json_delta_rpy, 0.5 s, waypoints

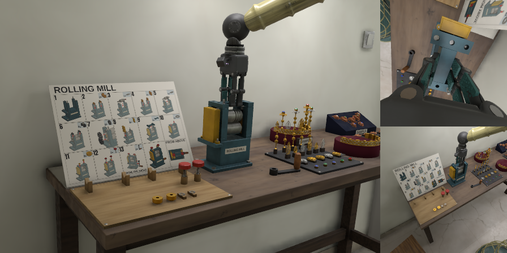R 735 -483 213, 0 0 -100, 84 -55 0, 30. Base. Camera 369 740 400, 37 -90 -22, -92 -39 4

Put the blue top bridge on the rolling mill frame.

{"arm": {"position": {"x": -0.1, "y": 0.4, "z": -1.3}, "grip": 0.40}}
